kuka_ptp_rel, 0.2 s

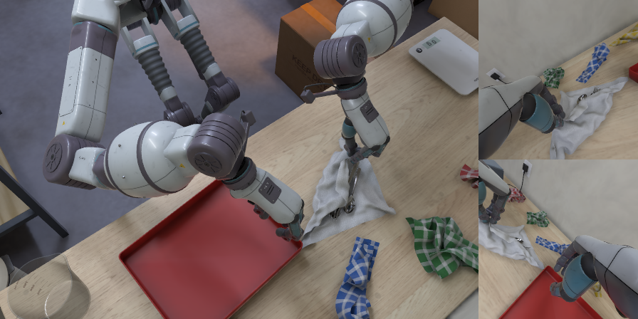R joints 101 40 -37 98 60 -91 16, 844 -224 980, 0 1 -100, 93 38 0, 27, tips 22 34 153, 30 81 154, 6 82 154. L joints 129 34 -85 104 57 -89 79, 815 45 942, 1 0 -100, -98 -18 -1, 0, tips 20 -49 153, 31 -63 155, 4 -57 153. Torso joints 278. Base. Camera 1067 -472 1790, -41 29 -87, 58 81 0

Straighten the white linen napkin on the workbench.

R: PTP_REL {A1 0.08, A2 -0.01, A3 0.01, A4 -0.03, A5 0.03, A6 -0.04, A7 -0.01}
R: GRIP(26.9)
L: PTP_REL {A1 0.88, A2 0.60, A3 0.68, A4 1.30, A5 1.49, A6 1.29, A7 -3.14}
